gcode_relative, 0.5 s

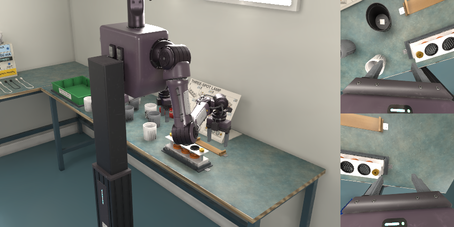R 365 -211 172, -1 1 -100, 25 -97 -1, 80. L 360 188 171, 0 -1 -100, -41 -91 1, 80. Base. Camera -851 -1292 1018, 59 70 -40, 76 -64 0

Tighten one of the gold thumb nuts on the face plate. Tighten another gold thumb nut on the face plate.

T1 G91 G1 X0.1 Y0.1 Z-0.6 A-0.2 B-0.3 C0.0 S79.6
T2 G91 G1 X0.5 Y0.2 Z0.3
